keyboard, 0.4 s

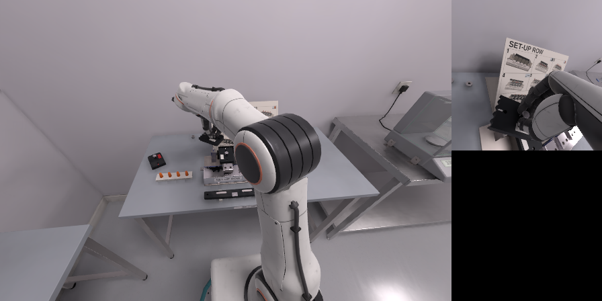R -64 479 657, -1 100 5, 64 -3 77, 5, tips 21 52 176, 34 79 178, 9 79 177, -14 61 80, -31 59 72. Base. Head -6 42. Camera 1500, 0 67 74, 100 0 0

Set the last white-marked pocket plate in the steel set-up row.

> d43 s12 e16 x5 index 0 1 1
